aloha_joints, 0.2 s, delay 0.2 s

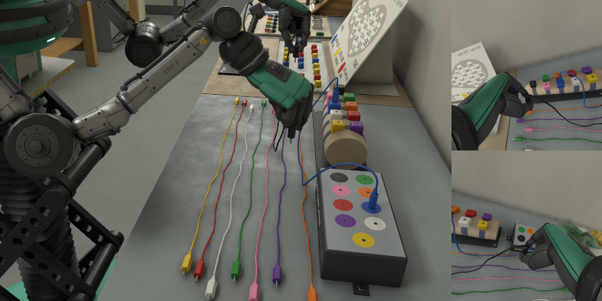R joints 37 13 -29 100 7 -86 54, 580 -82 158, 13 25 -96, 95 -31 5, 1, tips 17 35 124, 16 57 126, 7 45 62, -10 43 55, -22 42 51. L joints 33 13 1 104 14 -91 26, 581 252 201, 13 -26 -96, -95 -31 -4, 0, tips 15 -37 124, 16 -57 126, 7 -45 62, -10 -42 56, -22 -42 51. Torso joints 310. Base. Camera 555 -814 508, -12 86 -49, 99 14 1
[0.570, 0.226, 0.021, 1.811, 0.242, -1.580, 0.449, 0.00, 0.015, -0.037, 0.124, 0.016, -0.057, 0.126, 0.007, -0.045, 0.062, -0.010, -0.042, 0.056, -0.022, -0.042, 0.051, 0.646, 0.231, -0.511, 1.748, 0.129, -1.495, 0.944, 0.01, 0.017, 0.035, 0.124, 0.016, 0.057, 0.126, 0.007, 0.045, 0.062, -0.010, 0.043, 0.055, -0.022, 0.042, 0.051, 0.310, 0.000, 0.000, 0.000]

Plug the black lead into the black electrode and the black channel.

[0.570, 0.226, 0.021, 1.811, 0.241, -1.580, 0.449, 0.00, 0.019, -0.068, 0.110, 0.022, -0.027, 0.110, 0.007, -0.045, 0.062, -0.011, -0.042, 0.056, -0.022, -0.042, 0.051, 0.646, 0.231, -0.511, 1.747, 0.129, -1.494, 0.943, 0.01, 0.018, 0.048, 0.120, 0.018, 0.043, 0.120, 0.007, 0.045, 0.062, -0.011, 0.043, 0.056, -0.022, 0.042, 0.051, 0.310, 0.000, 0.000, 0.000]
